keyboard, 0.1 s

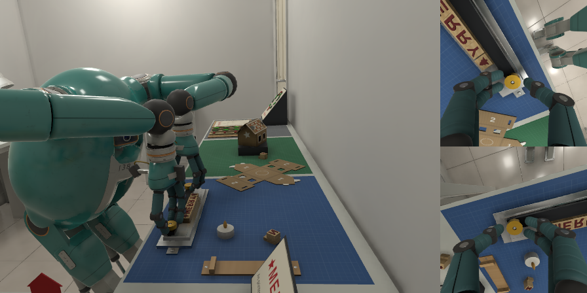R -132 335 621, 0 100 0, 29 0 96, 34, tips 0 -25 145, 12 27 146, -12 25 146. L -114 335 846, 1 100 0, -77 0 64, 33, tips 0 25 145, 12 -25 147, -12 -25 146. Base. Camera 379, -2 26 96, 100 6 0

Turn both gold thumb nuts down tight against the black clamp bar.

R> q11 x1 L> f1 q9 x1
